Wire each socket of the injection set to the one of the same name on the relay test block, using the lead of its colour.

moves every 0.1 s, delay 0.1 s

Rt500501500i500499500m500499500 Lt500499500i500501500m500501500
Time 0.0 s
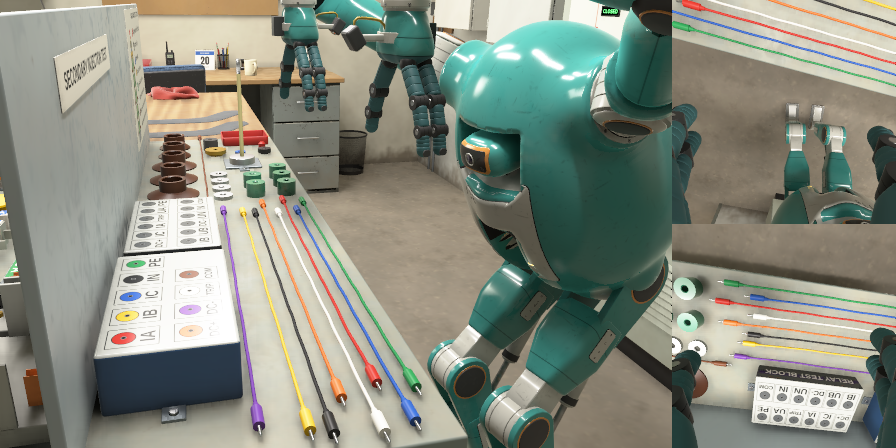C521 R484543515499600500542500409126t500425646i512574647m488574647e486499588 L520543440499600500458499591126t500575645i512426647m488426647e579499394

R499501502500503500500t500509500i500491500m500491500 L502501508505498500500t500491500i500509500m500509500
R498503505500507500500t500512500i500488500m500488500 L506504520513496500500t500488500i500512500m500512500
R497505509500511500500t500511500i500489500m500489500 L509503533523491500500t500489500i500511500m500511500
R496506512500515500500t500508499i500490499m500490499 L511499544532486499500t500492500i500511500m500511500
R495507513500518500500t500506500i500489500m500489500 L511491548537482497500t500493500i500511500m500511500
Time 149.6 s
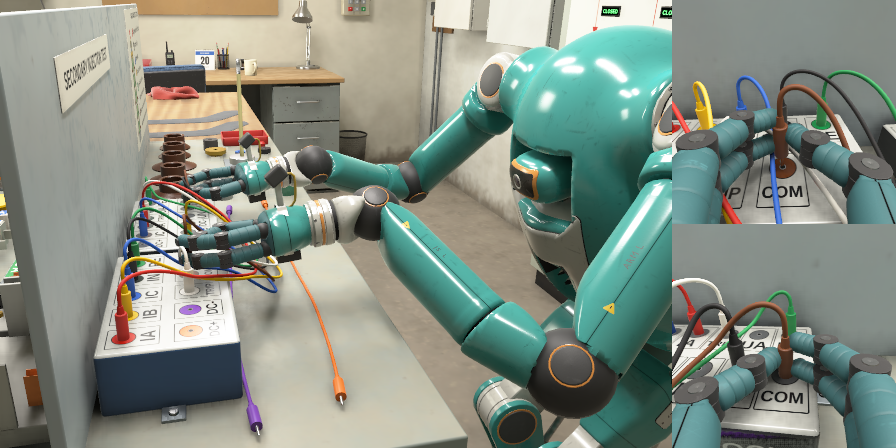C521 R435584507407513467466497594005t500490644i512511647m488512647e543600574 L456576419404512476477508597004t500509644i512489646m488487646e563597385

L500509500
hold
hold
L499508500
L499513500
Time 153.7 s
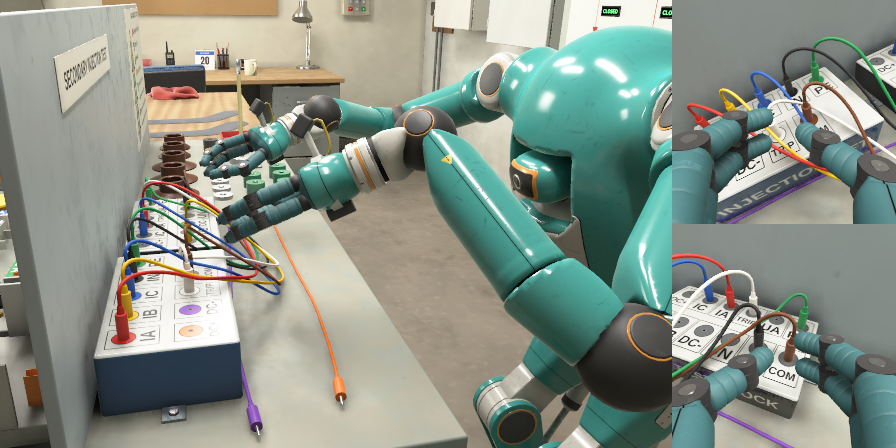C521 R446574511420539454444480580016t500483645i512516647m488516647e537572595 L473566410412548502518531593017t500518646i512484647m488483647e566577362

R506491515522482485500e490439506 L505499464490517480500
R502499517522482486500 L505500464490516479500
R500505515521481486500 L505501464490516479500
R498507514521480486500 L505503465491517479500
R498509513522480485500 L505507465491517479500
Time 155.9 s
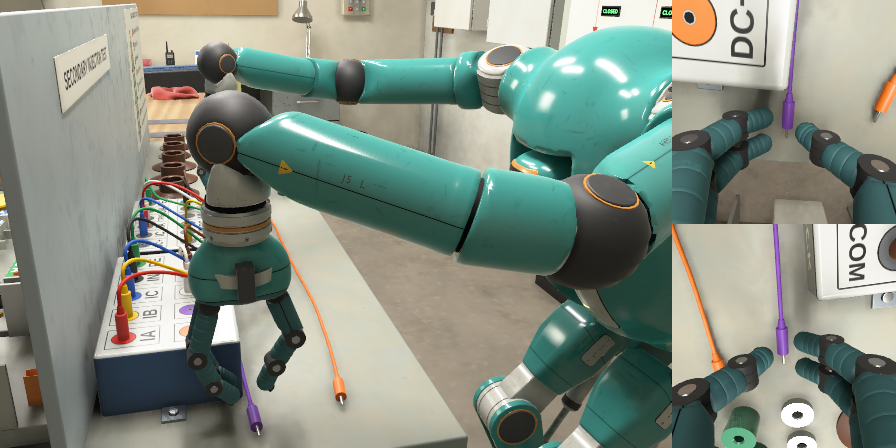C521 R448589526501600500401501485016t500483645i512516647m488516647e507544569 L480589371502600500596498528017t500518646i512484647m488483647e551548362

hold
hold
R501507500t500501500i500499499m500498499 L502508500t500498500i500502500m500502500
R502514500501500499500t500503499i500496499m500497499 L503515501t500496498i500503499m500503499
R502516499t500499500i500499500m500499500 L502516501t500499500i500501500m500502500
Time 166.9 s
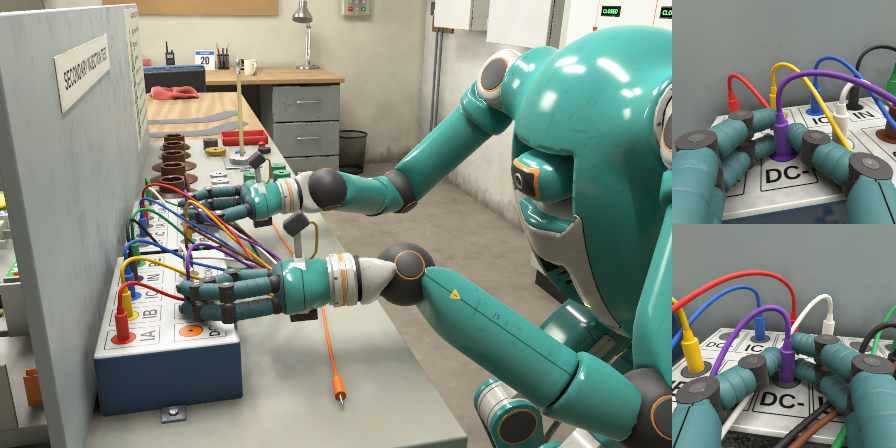C521 R441584478406506466465492593004t500491644i512511646m488512646e534601559 L462580396401506487488513598004t500510644i512488647m488489647e585606380

R499504500 L499503499e498496493
R500502500 L499502499e498496493
L500502500e500498497
L500502500500500499500e501499500
Le501500501
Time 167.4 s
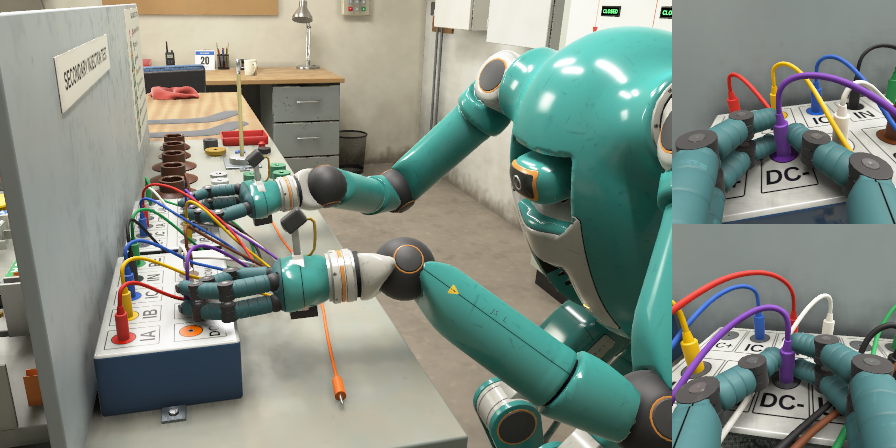C521 R441584478406509466465492593004t500491644i512511646m488512646e533600559 L462580396401508487488513598004t500510644i512488647m488489647e584605378

hold
R500500500500500500500
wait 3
Li500527486m500527485
Rt500525484i500479490m500477489 Lt500473484i500524489m500524488
Rt500512494i500490496m500488495 Lt500487493i500512494m500512494
Rt500497500i500501500m500500499 Lt500503500i500500499m500499499
Rt500492501i500505501m500504500 Lt500508501i500496500m500495500
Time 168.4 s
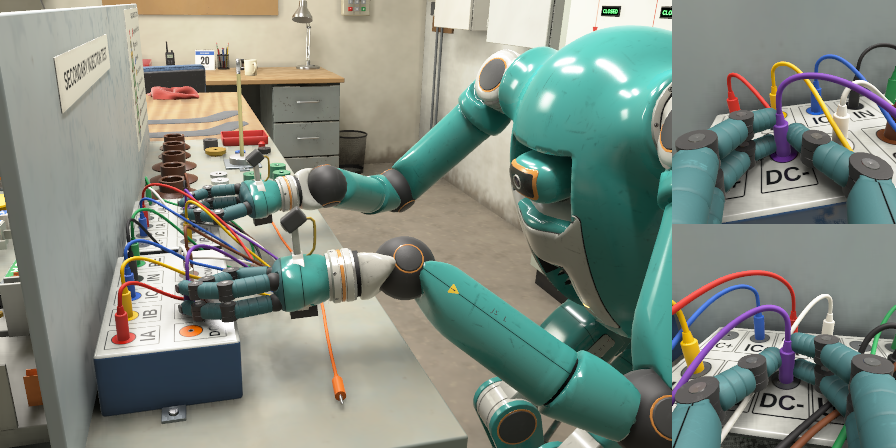C521 R441584478406509466465492593004t500490644i512511646m488512646e533600560 L462580396401508487488513598005t500510644i512488647m488489647e584605378

Rt500492501i500505501m500504500 Lt500508501i500496500m500495500
Rt500493501i500505501m500504500 Lt500507501i500496500m500496500
Rt500495501i500502500 Lt500505501i500498500m500498500
Li500499500
R507498503 L506498501i500501500m500501500
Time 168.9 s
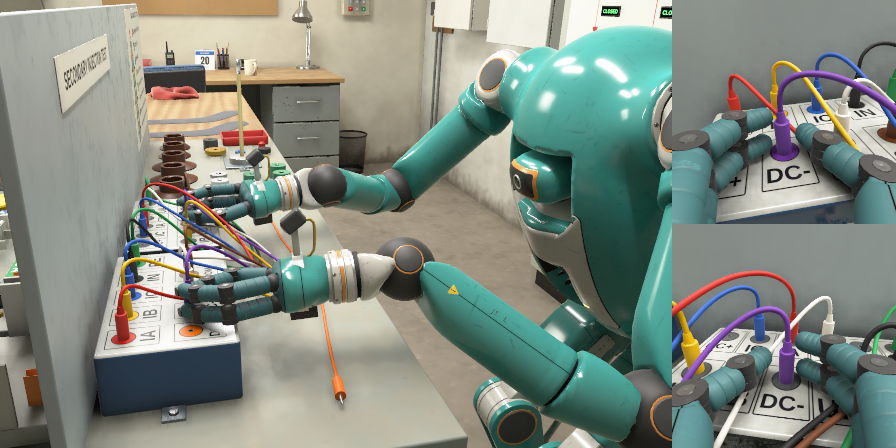C521 R441584478406508466465492593018t500481645i512517647m488517646e533600559 L462580395401509487488513598018t500518645i512483647m488483647e584605378

R518492507500500499500 L515494502
R524482510504497497500t500501500 L520486502499502498500
R524471511510492494500t500502500m500499501e482466534 L521479502497504495500t500499500
R521469514516487491500 L519476502494508489500t500498500
R517476520519484488500t500502500m500498500 L516478501490513483500e492446448
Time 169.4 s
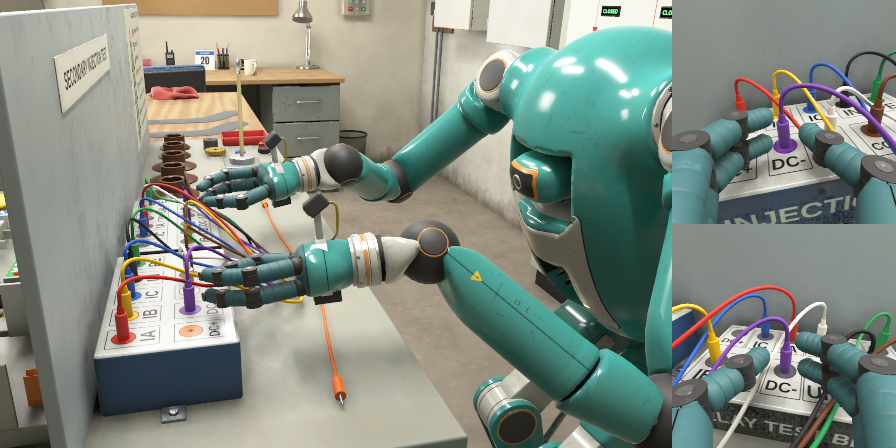C521 R450576482409515462460488591019t500481646i512517646m488518647e531594568 L470575396401512489491515598019t500520646i512484647m488484647e587602372

R513484527520483488500 L517479498488517479500t500498500
R509493533520483488500 L519483495487517478500
R506498536520483487500 L521488492487517478500
R504499537520483487500 L521494488488517477500
R504500535520484487500 L521501486489517477500
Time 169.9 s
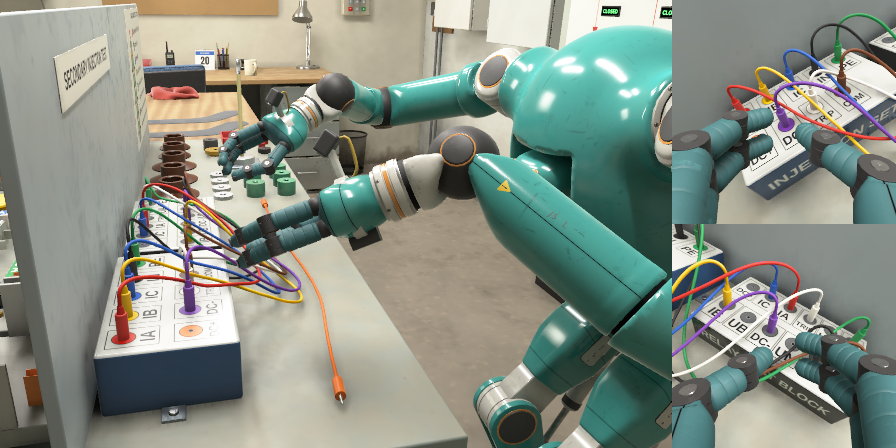C521 R457570496430550449431470566017t500483646i512517646m488516647e527557593 L480566395412546510527533590016t500517646i512484647m488484647e585570348

R504501534519484487500 L520505486488517478500
R504503534519483487500 L519509488488517478500
R505506534520483488500 L517513489488517478500
R505509532520482488500 L514516490488517478500
R505512531520482487500 L513518490488517477500
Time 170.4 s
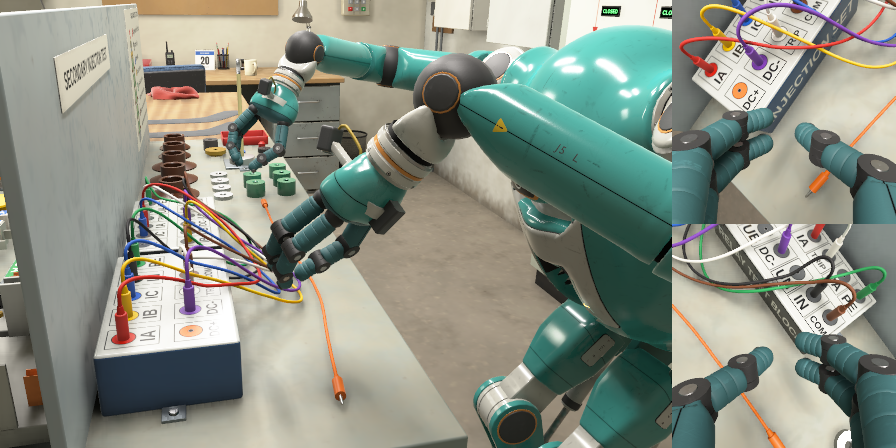C521 R460572515459581457409470530016t500483646i512517646m488516647e530538598 L491570389443580518567532567016t500517646i512484647m488484647e585551342

R504514530520483488500 L513519491487517478500
R504514531521483488500 L513519492487517478500
R504516530521483488500 L511520493488517478500
R503519527520484488500 L508523495488517478500e472491513
R502522519516487491500 L504523497490513484500e480486509
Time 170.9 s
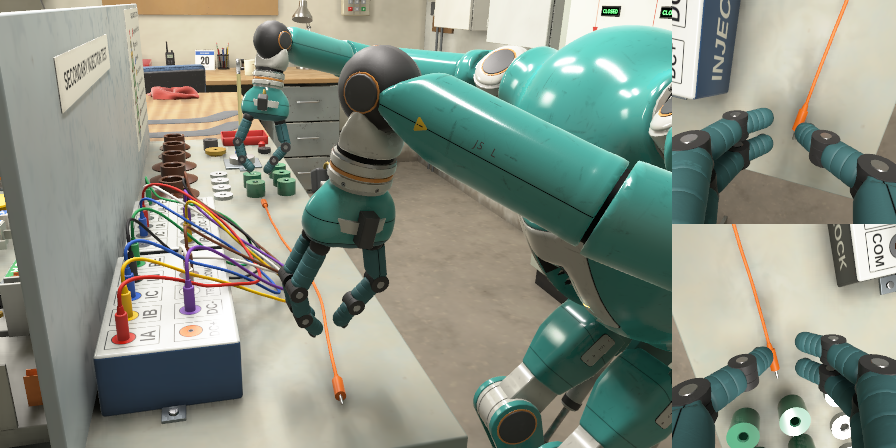C521 R464579533491598483401489491016t500483646i512517646m488516647e523539592 L499580384486599509593510536016t500517646i512484647m488484647e571548347

R501524509511492495500 L502520498494506492500e490493505
R501518503506496497500 L501514500498502497500e497500502
R501508500
hold
L500500500
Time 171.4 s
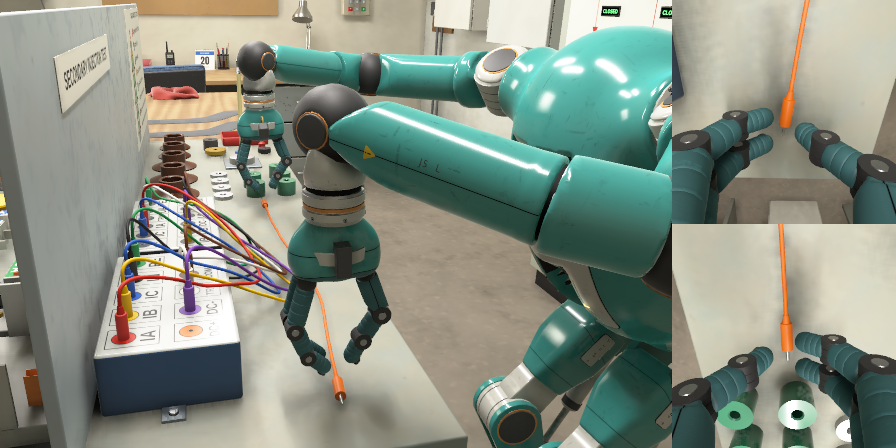C521 R465589538503600500403503476016t500483646i512517646m488516647e519542587 L501589383502600500597498523016t500517646i512484647m488484647e566544350

hold
hold
Rt500501500 L501502501500503500500t500498500m500501500
R500501500t500504498i500497499m500497499 L502504503500506501500t500495498i500503499m500503499
R499507498500500501500t500501500i500498500m500498500 L502508503500507501500t500499500i500501500m500501500
R499514496t500503499i500498499m500497499 L501511502500506500500i500501500
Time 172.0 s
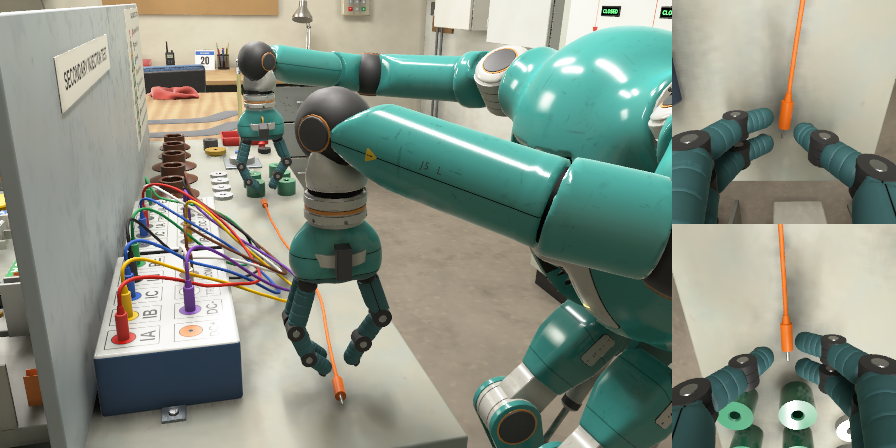C521 R465589538503600500403502476015t500484645i512516646m488516646e519542587 L501590383502600500598498519014t500515645i512484646m488485647e566545350

R499516496t500506498i500496499m500496499 L500514501500504500500
R500514498t500499500i500500501m500501500 L500514500
R500511499 L500511500
R500508500m500502501 L500507500
R500506500t500498501 L500506500
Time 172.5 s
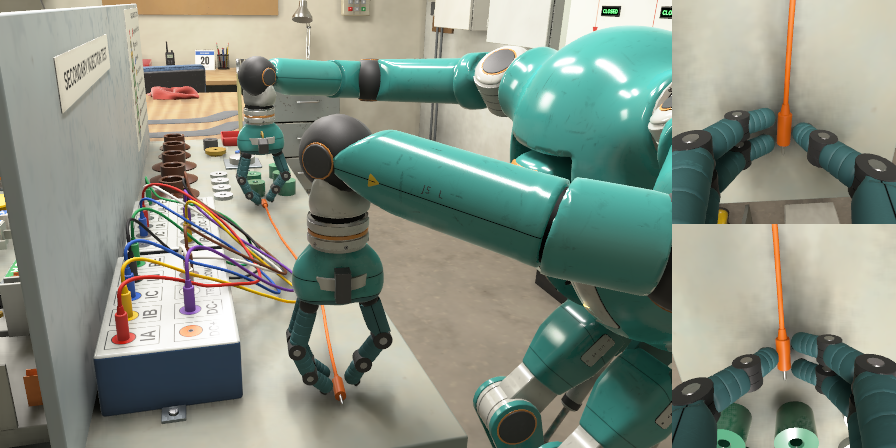C521 R464596537502600500403502476011t500486644i512514647m488514646e519545587 L501596384501600500599499513013t500516646i512485646m488485647e567548350

R500505500 L500505500
hold
hold
Rt500505500i500495500m500495500 Lt500495500i500504500m500505500
hold
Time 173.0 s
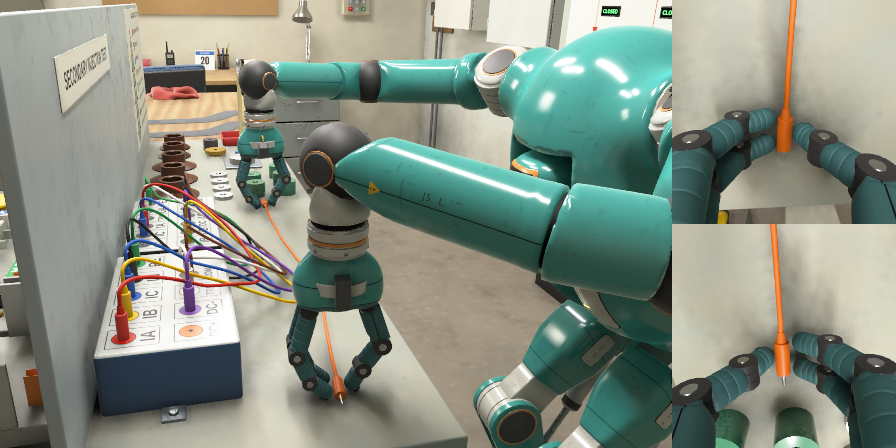C521 R464597537501600500403501476013t500484645i512514647m488514646e519546587 L501598384501600500599499513013t500516646i512485646m488485647e567548350

Rt500505500i500495500 Lt500495500i500505500m500505500
Rt500501500i500499500m500499500 Lt500499500i500501500m500501500
Rt500504498i500497499m500497499 Lt500496498i500502499m500503499
Ri500497498 Lt500495497i500503498m500504498
R501502500t500506498i500496499m500496499 L500501500t500494497i500504498
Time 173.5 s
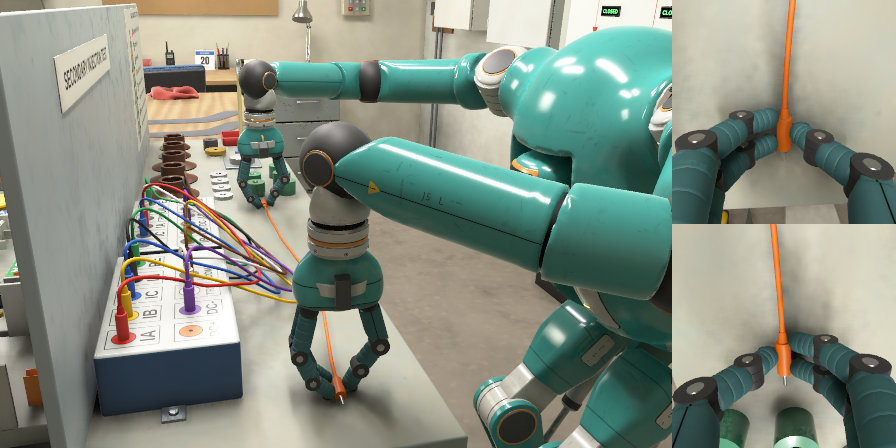C521 R464597537501600500403501476008t500487646i512512647m488512647e519546587 L501598384501600500599499513008t500513646i512488647m488488647e567548350

R501499500i500496499 L500498500t500494498i500504499
R501496500 L500495500
R500493500 L500492500
R500493500 L500493500
hold
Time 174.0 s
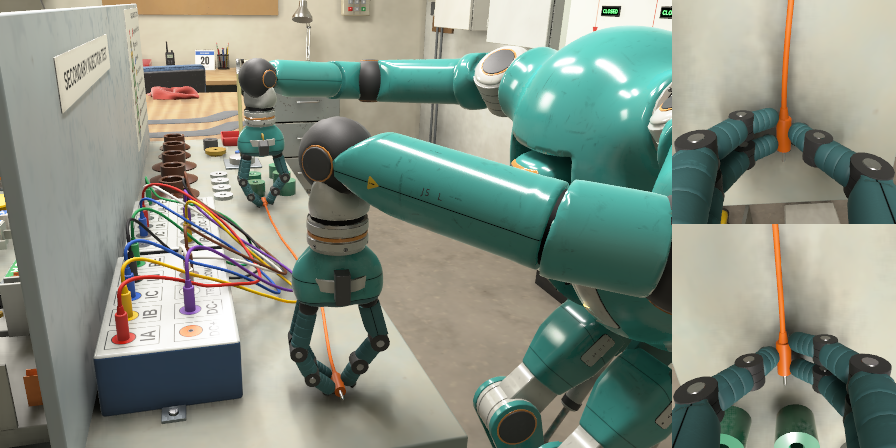C521 R464596537502600500403502476007t500488646i512512647m488512647e519545587 L501596384501600500599499513007t500512645i512488647m488488647e567548350

hold
hold
R499495494500500504500 L497495502499499503500
R498490488500500509500 L494489504497499507500
R496485482500499513500 L489482504495498512500
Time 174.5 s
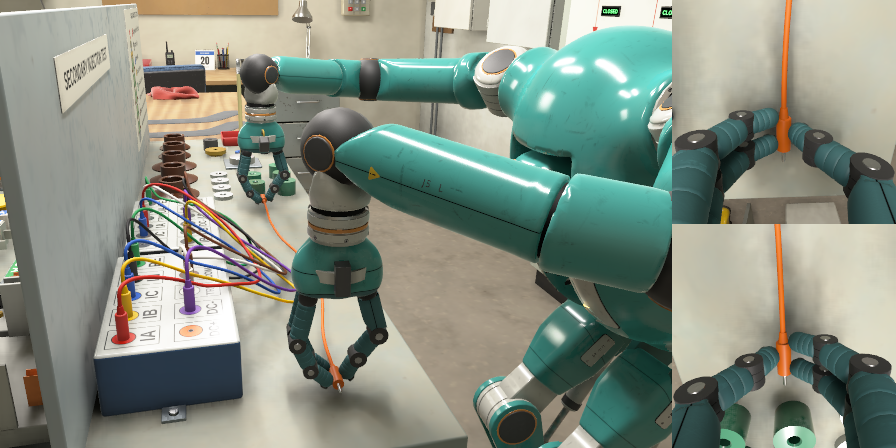C521 R464594535498600500403498476007t500488646i512512647m488512647e519545587 L500594384498600499599502514007t500512645i512488647m488488647e567547350

R494483477499498516500 L485478504494498515500
R490482475499498518500 L483477503493498517500
R487483475499498518500 L482478503493498517500
R485485475499498518500 L481478502493498517500
R483487476499498517500 L479480501494498516500
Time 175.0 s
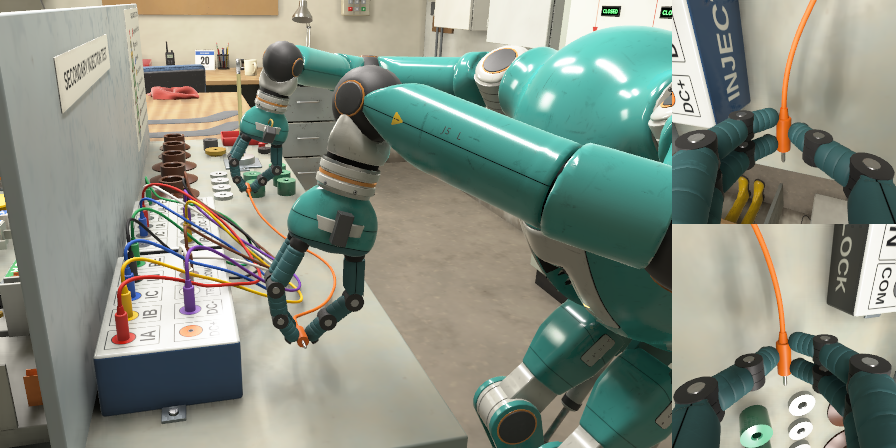C521 R458584523467594499409468474007t500488646i512512647m488512647e518543586 L491582386470594486593532515007t500512645i512488647m488488647e567544349

R479492475499499512500 L475486501496499511500
R477498476500500505500 L472494500498499505500
R480505482500500502500 L476502499
R486509489 L484508498
R492510496 L491509498
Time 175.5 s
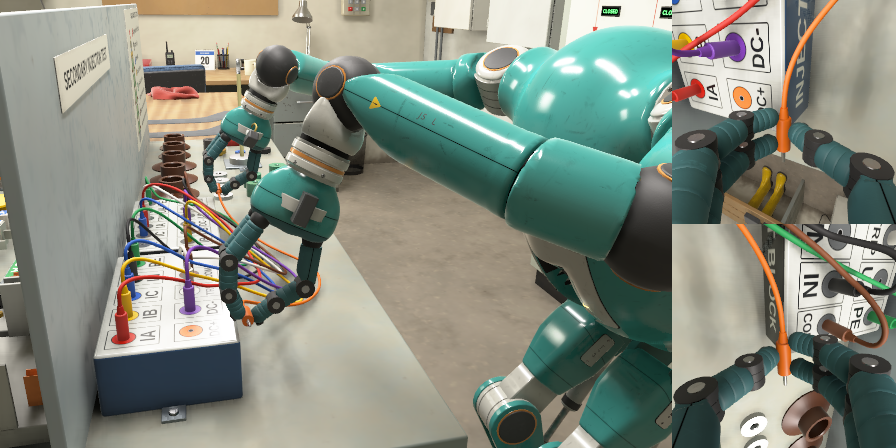C521 R447583512454589498415455473007t500488646i512512647m488512647e511547577 L478578386458589481588545515007t500512645i512488647m488488647e562544353

R495510498 L494510499
R496511496e499501498 L495512503
R498512494e498502496 L496512506
R499511495 L497511505t500496499i500505498
R500509497
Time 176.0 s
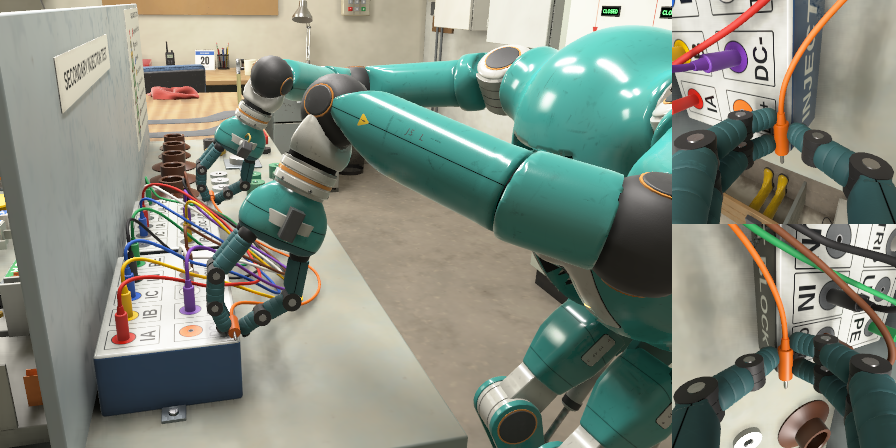C521 R445586510452588498416453473007t500488645i512512647m488513647e510548574 L475582386457588480587546515007t500511645i512487647m488487647e560546355

Rt500503499m500494498 L499508502500501499500
hold
L499508502
L498510502t500498500
L498511502m500505499
L498512502i500505499
Lt500498499i500504499
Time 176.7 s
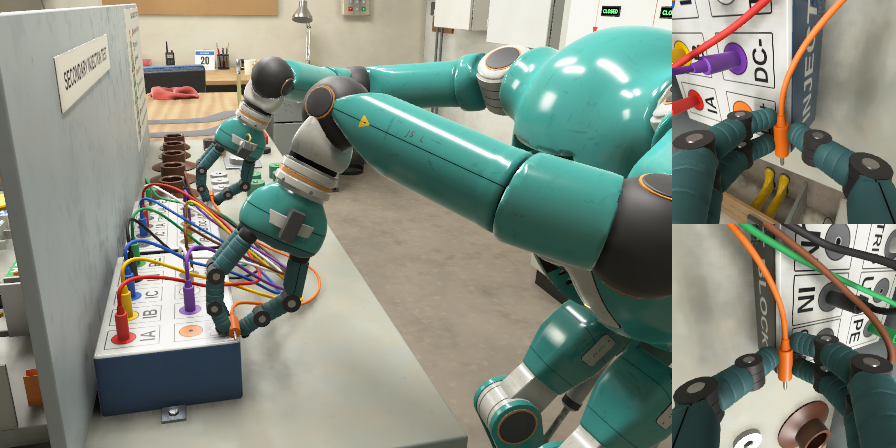C521 R445586509452588497416453473007t500488645i512512647m488512647e510548574 L475582387456588480587547515007t500511646i512487646m488487647e560547355

Lt500497499i500503500
hold
hold
Rt500507498i500493498m500492497 Lt500494498i500505499m500506498
R500508498t500517492i500485494m500484493 L499510501t500484492i500513495m500514494
R500504499t500527484i500477489m500475487 L499505500t500473485i500522491m500523489e498497501
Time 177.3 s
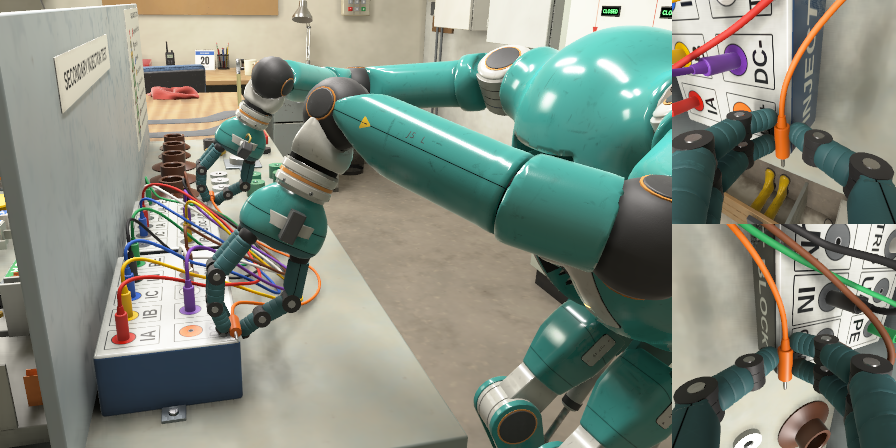C521 R445586509452588497416453473007t500488646i512512647m488512647e510548574 L475582387456588480587547515007t500511645i512487646m488487647e560547355

R500499500t500531480i500473486m500472485 L499500500t500468479i500527487m500527486e499494500
R503489501499500499500t500531480m500474486 L501494500
R506478501496502501500 L503489500501500500500
R510471496489507504500 L505485501505497505500
R512472489483512506500 L506484501511493509500
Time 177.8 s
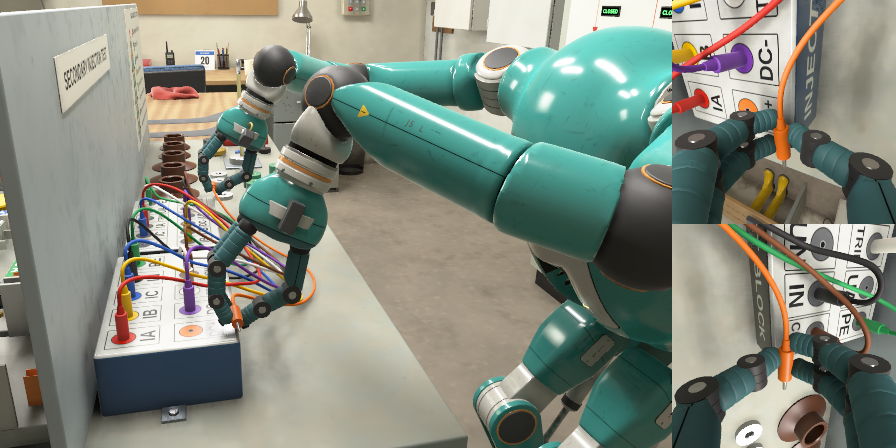C521 R447580509451587494416451478004t500490645i512511646m488511646e511547575 L476579387456588482587547516003t500510644i512490645m488489646e560544354

R512480481480513507500 L506485500516490513500
R510488474480512507500 L506486499519488517500
R509494470481512507500 L505487499520487518500
R509495468481512507500 L504487499520487519500
R509496468481512507500 L504486500520487519500
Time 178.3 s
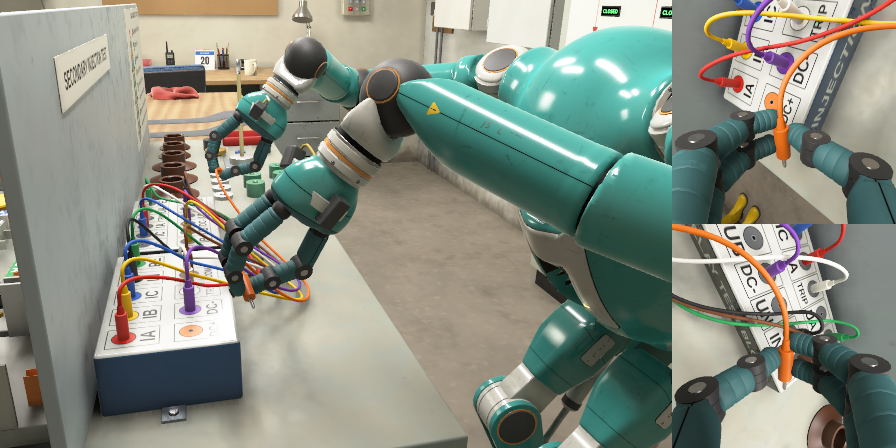C521 R452571496437574478422439517004t500490645i512511646m488511646e512550577 L478570387435576497565558549003t500510644i512490645m488489646e573546346

R508496469481512508500 L504486500521487518500
R508496469481512508500e496521482 L502487499521487518500
R509497469481511507500 L500488498520487518500
R509497468481512507500 L497488498520487519500
R508497469481512507500 L494490499520488519500
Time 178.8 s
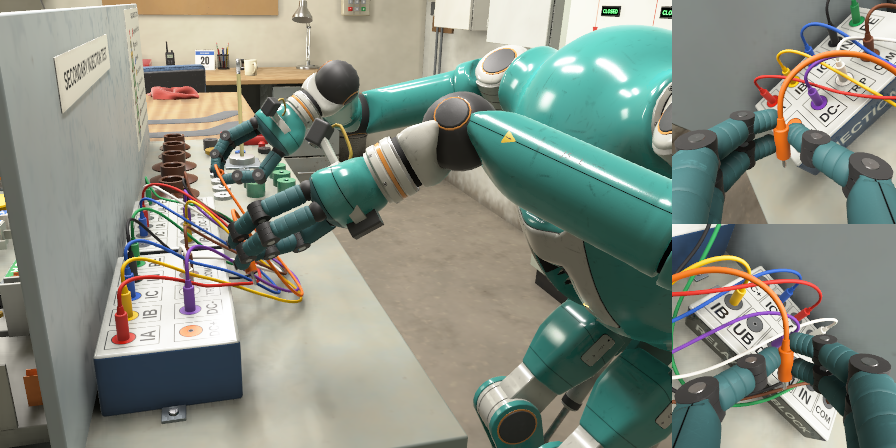C521 R456568479422555470439442554004t500490645i512511646m488511646e510561568 L479562386413549502529549582003t500510644i512490645m488489646e587551342

R508496468481512508500 L490493498520487519500
R507496470482512507500e499523465 L487496498520487518500
R505497474484510506500e500517469 L488499499517489515500
R501497480488507505500 L491500499513492512500
R497498484490506504500 L492500500510493510500e495530518
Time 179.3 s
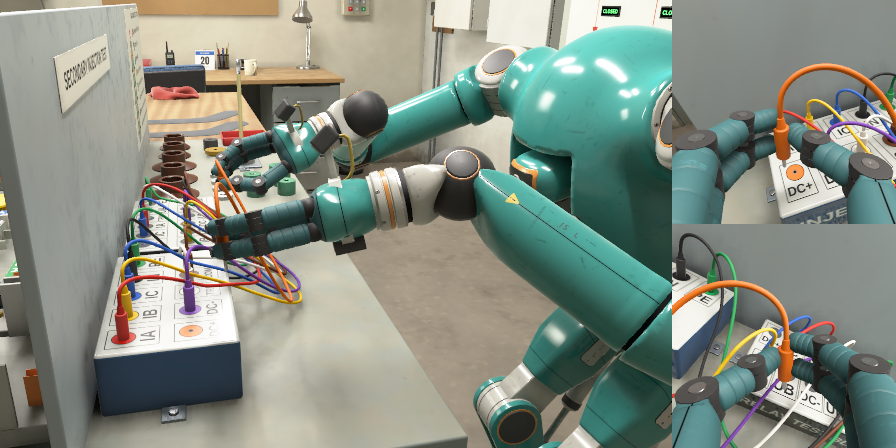C521 R459566464410535473459458581004t500490645i512510646m488511646e509574550 L473559385402521494498521598003t500510644i512490645m488489646e588574349

R493498486490506504500 L492501500509493509500e494527519
R488499488490506505500 L491502500507495507500
R483500492489507505500 L491503499505497505500
R481501495488507504500 L492504499
R480501497488507504500 L492505499
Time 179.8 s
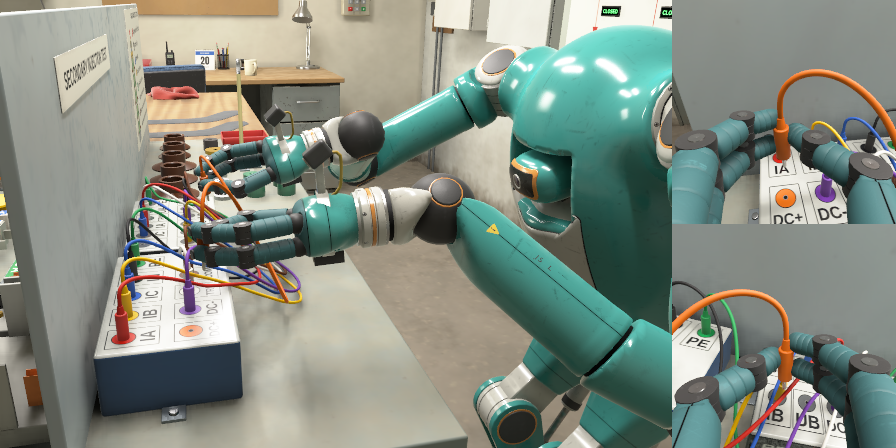C521 R453565458405522478473472592004t500490645i512511646m488511646e511580540 L469560384401509487487507599003t500510644i512490645m488489646e585587358

R480501497488508505500e503506489 L493506500
R479501497488508505500e502504488 L494508499
R478500497489507505500 L495509499
R477502497490506504500e506509484 L497511499
R470513496494504502500e508510484 L498518500
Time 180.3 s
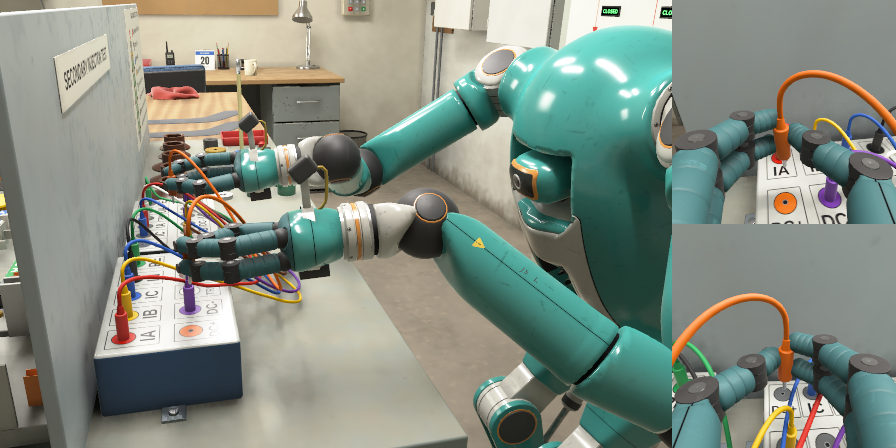C521 R441565456401510488487491599004t500490645i512511646m488511646e513583533 L465563384401509487487507599003t500510644i512490645m488489646e583589360

R465524496e509511486 L499524500
R476528498e511514491 L500521500
R492528500e514518495 L500517500
R499517501e511513498 L500508501
R500507501
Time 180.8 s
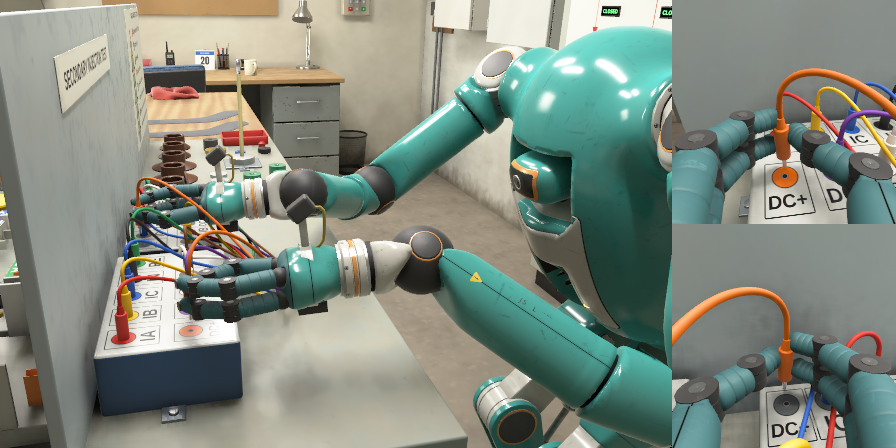C521 R430577455401509490490495599004t500490645i512510646m488511646e518590526 L465573384401509487487507599003t500510644i512490645m488489646e587594363

hold
hold
R499503500501499499500 L499502500497500497500
R499506500503499499500 L498504500495501495500
R500506501 L498504500496501496500
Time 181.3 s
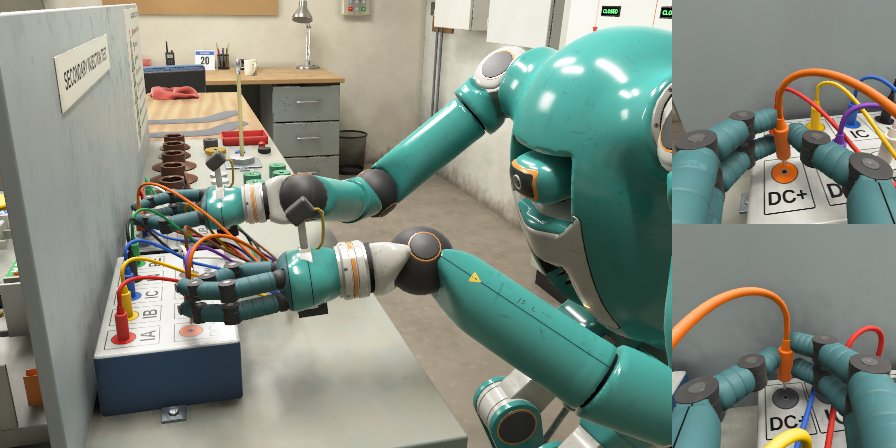C521 R430578455401510490489493599004t500490645i512511646m488511646e519591526 L465574384402511486488510599003t500510644i512490645m488489646e587594363

R500506500 L499505500
R500509500 L499507500
R500512500 L500510500
R500508500 L500508501e503501500
Le501499499
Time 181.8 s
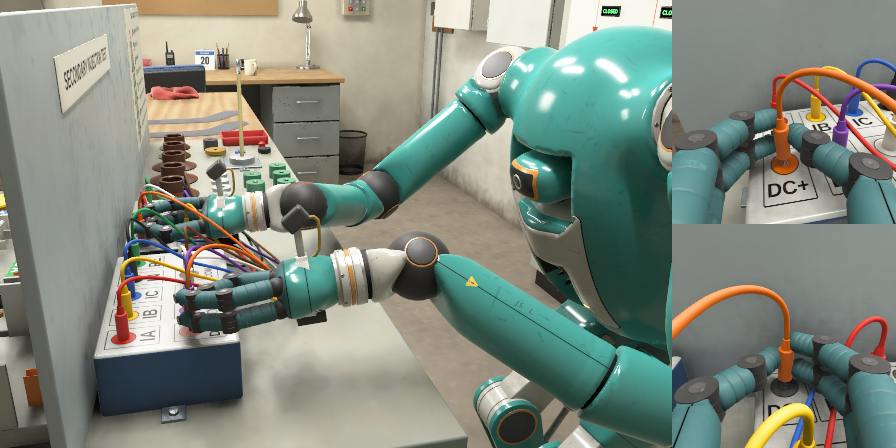C521 R430582455401509490489492599004t500490644i512511646m488511646e520593527 L465577384402513487489512599003t500509644i512489645m488489646e587593363

R499506500
hold
hold
hold
R499511500 L500507500
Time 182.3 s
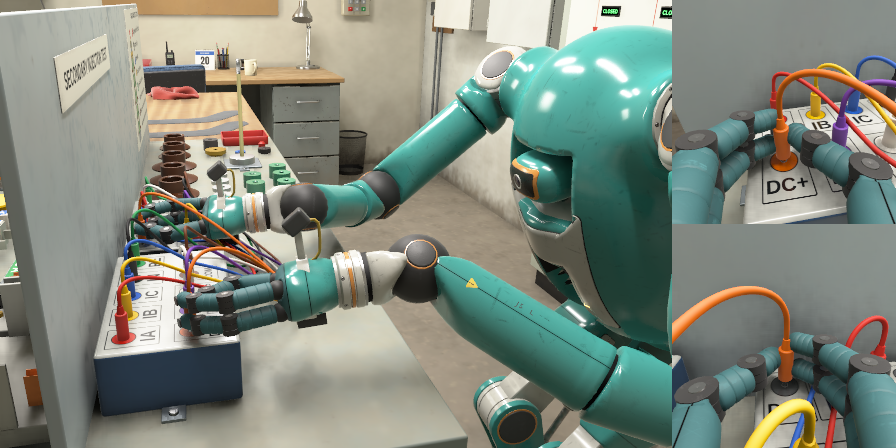C521 R430582455401509490489492599004t500490644i512511646m488511646e520593527 L464578384402513487489513599003t500509644i512490645m488489646e587593362

R499515500 L500512500
R500517500e509509496 L499516500
R499520500e511511495 L499518499
R499521500 L499517499
R499521500 L499517500
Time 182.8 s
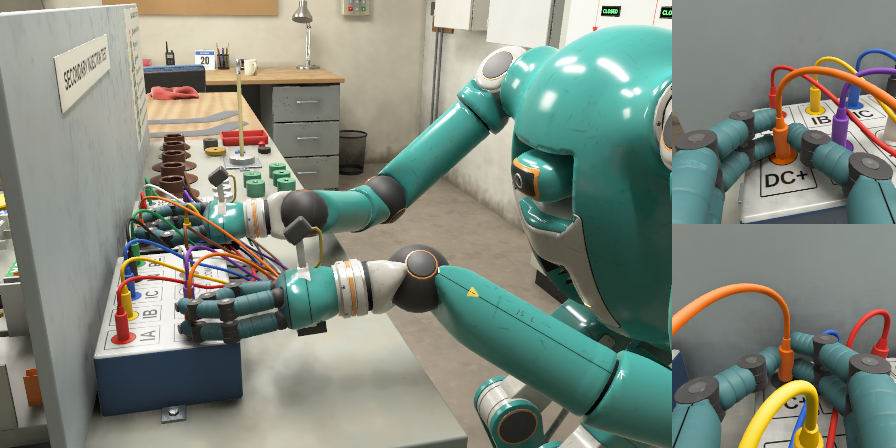C521 R430584455401508490489492599004t500490644i512511646m488512646e523595525 L465580384401511487489513598003t500509644i512489646m488489646e588595364

R499518500
R499517500 L499516499
R499510500 L499509499
R499504500 L500503499
R499502500 L500502499
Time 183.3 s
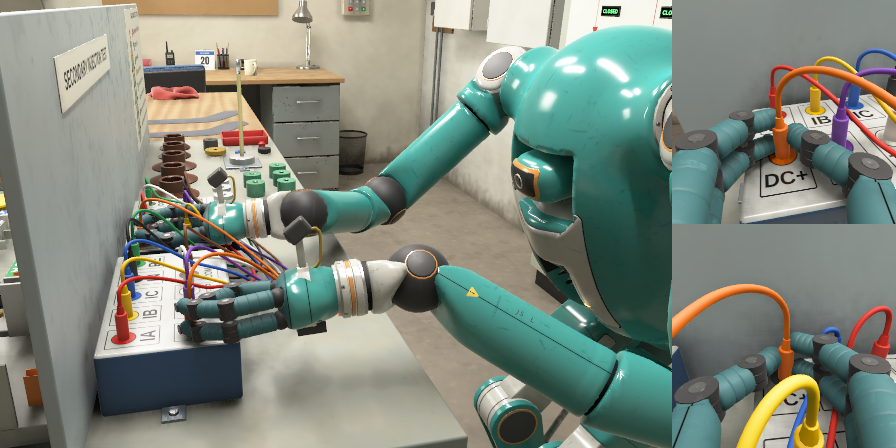C521 R430584455401509490489492599004t500490644i512511646m488512646e523595525 L464580384402512487489513598003t500509644i512489646m488488647e588595364

L500502499
hold
hold
R500500500500500500500 L500500500500500500500
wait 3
Rt500528482i500476487m500475487 Lt500472482i500523488m500525487
Rt500518490i500485493m500484493 Lt500483491i500514494m500516493
Rt500501498i500499498m500498498 Lt500499499i500501499m500502498
Rt500493501i500505500m500504500 Lt500508501i500495501m500496500
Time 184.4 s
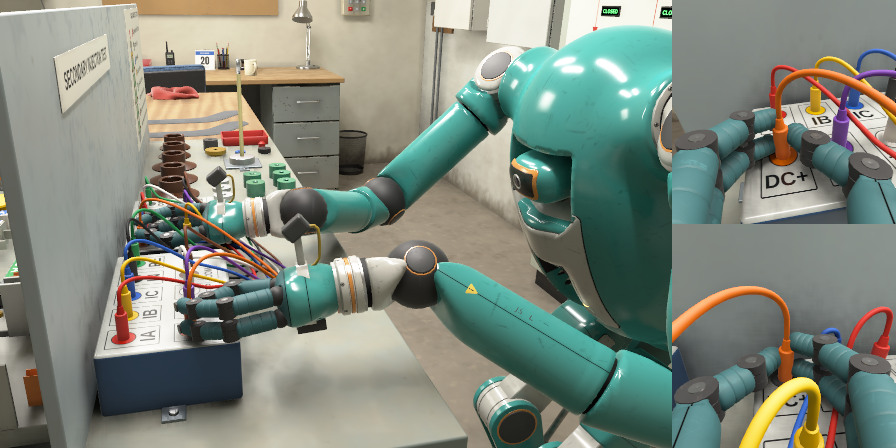C521 R430584455401510490489491599004t500490644i512511646m488512647e523595525 L464579384402513487489513599003t500509644i512489646m488488647e587594363

Rt500493501i500506500m500505500 Lt500508501i500494501m500495500
Rt500493501i500506501m500505500 Lt500508501
Rt500497501i500505501 Lt500503501
Ri500505501 L499501500i500499500
R502498501t500501500 L502500500t500499500m500501500
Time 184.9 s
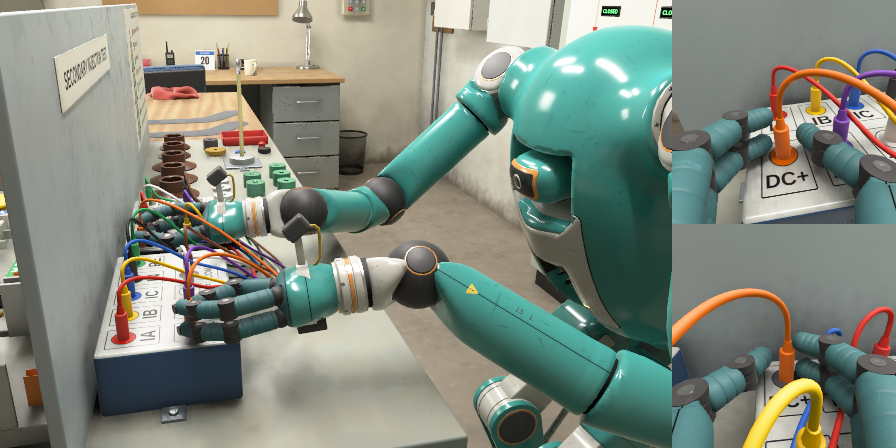C521 R430584455401510490489491599017t500482645i512515646m488516646e523595525 L465579384402513487489513599018t500518645i512483647m488483647e587594363

R511491502m500501501 L510497502i500501500m500501500
R521478503 L519492503
R528463503i500500501m500500501e499500502 L525483503
R536459504i500498500m500499500e499499501 L528475503500500499500
R549472506500500499500e507507501 L529473501501500498500
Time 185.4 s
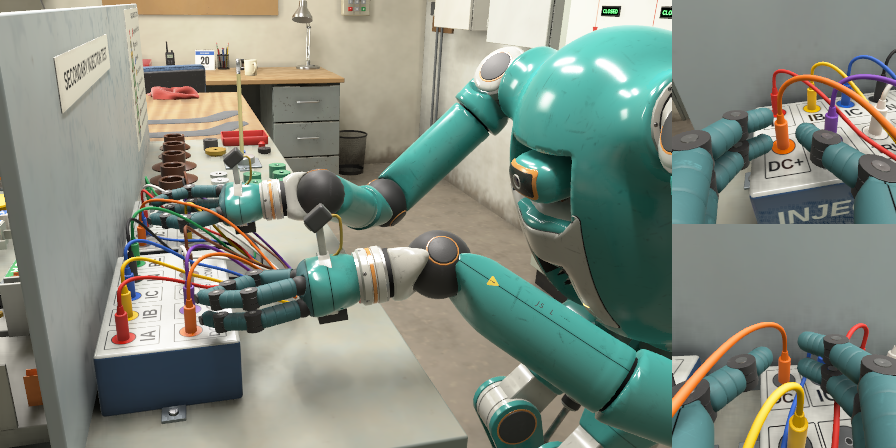C521 R438575456401510490489492599019t500482645i512519647m488518647e524596526 L471576385402513487489513599017t500518645i512484647m488484647e592594361

R556483514501501495500e511512503 L529474497502500495500
R551484529503501488500m500499500e506507504 L530476493503500489500
R539481538504500484500e499499504 L529479491503500484500
R524485536504500486500e495495502 L523485492503500485500
R513490526503501490500e494495501 L515491494502500490500
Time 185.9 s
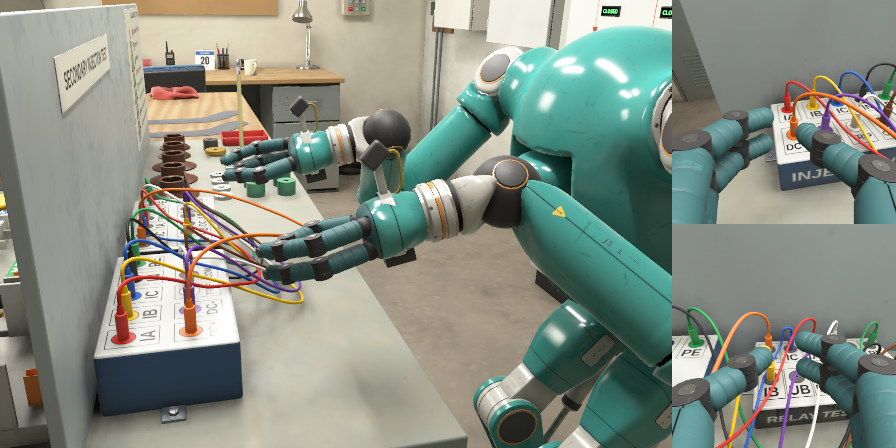C521 R464563467404525490487490599017t500483645i512517647m488517647e526598528 L488562383405528488490510599017t500518645i512484647m488484647e597579349

R505495513 L507496497
L502499499
hold
R500500500500500500500
hold
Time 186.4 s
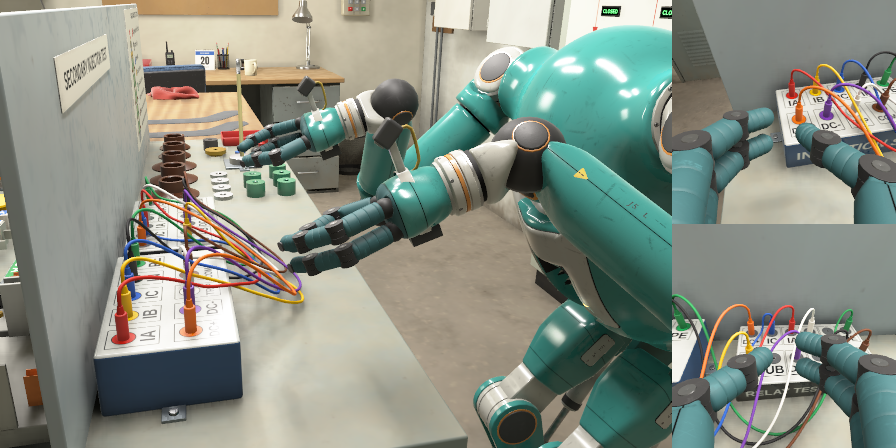C521 R468560474406534491487489599017t500483645i512517647m488517647e524597528 L492560382408537489492509599017t500518645i512484647m488484647e598572346

Rt500493500i500506500m500506500 Lt500506500i500493500m500493500
Rt500485500i500515500m500515500 Lt500515500i500485500m500485500
Rt500478500i500522500m500522500 Lt500522500i500477500m500477500
Rt500479500i500521500m500521500 Lt500521500i500479500m500479500
hold
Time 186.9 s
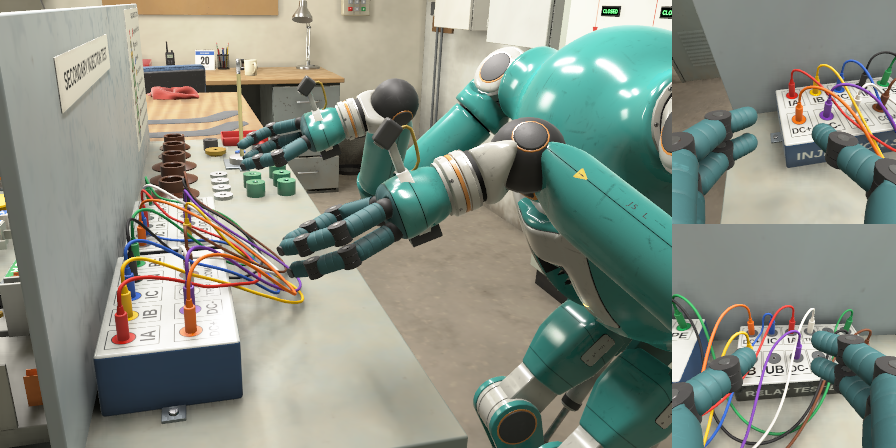C521 R468560474406534491487489599050t500466646i512533647m488532647e524597528 L492560382408536489491509599050t500534646i512468647m488468647e598572346

hold
Rt500498500 Lm500497500
hold
Li500499500
hold
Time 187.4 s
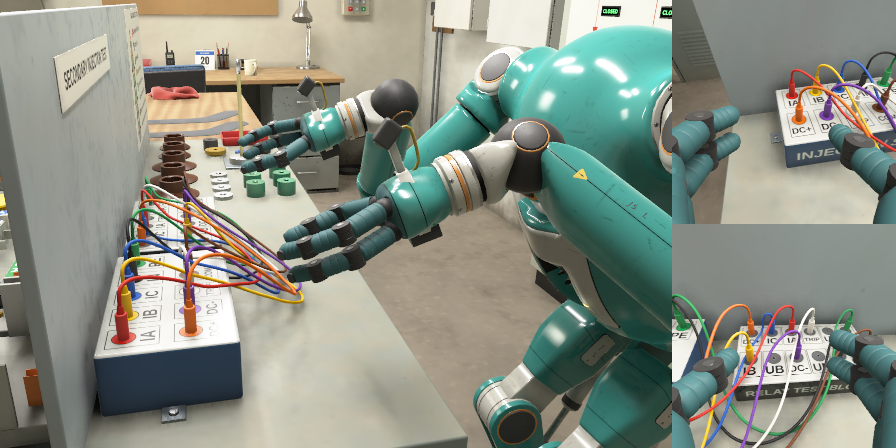C521 R468560474406534491487489599069t500456646i512543647m488542647e524597528 L492560382408536489491509599069t500544646i512458647m488458647e598572346

hold
hold
hold
hold
hold
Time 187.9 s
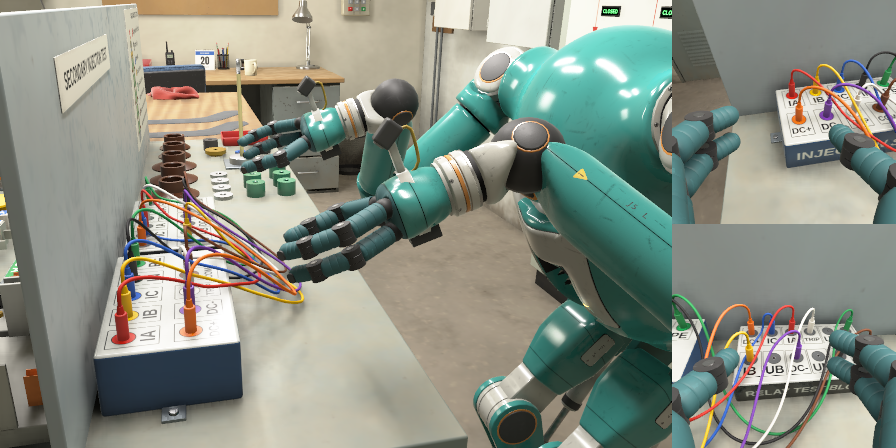C521 R468560474406534491487489599069t500456646i512543647m488542647e524597528 L492560382408536489491509599069t500544646i512458647m488458647e598572346

done
